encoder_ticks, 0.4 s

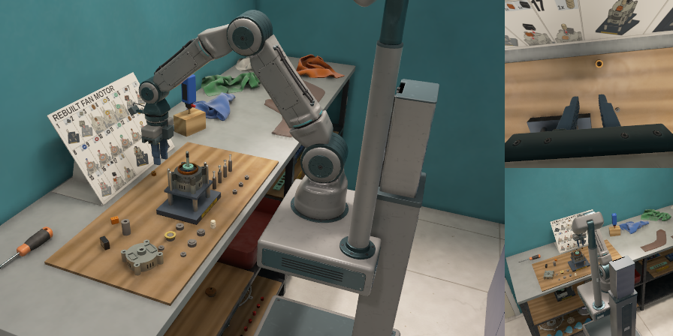R joints -3 29 -3 101 2 51 1, 568 10 96, -2 0 -100, -2 -100 0, 31. Torso joints 452. Base. Camera -165 1176 827, 30 -82 -49, -93 -36 2
2010,2383,2014,3192,2070,2628,2058,31,452,0,0,2048

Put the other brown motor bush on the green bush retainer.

2048,2494,2015,3093,2076,2611,2020,29,452,0,0,2048
